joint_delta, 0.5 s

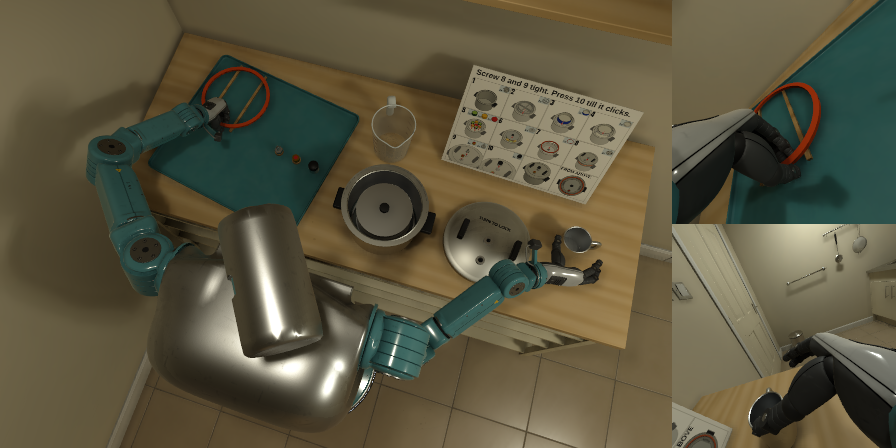R joints 4 4 37 105 -28 -45 104, 422 -603 156, 84 -29 -45, -33 -94 0, 92, tips 15 -7 124, 21 101 125, 4 100 125. L joints 73 53 -112 65 66 -17 39, 548 430 19, 0 0 -100, -100 -1 0, 12, tips 15 -29 125, 21 -56 126, 4 -57 125. Torso joints 419. Base. Camera -42 -202 1395, 27 14 -95, 32 -95 -5

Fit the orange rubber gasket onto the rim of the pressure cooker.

R501500500500499500500501t500499500i500500500m500500500 L497497500494499505500488t502475492i499515494m500508497 B500500500
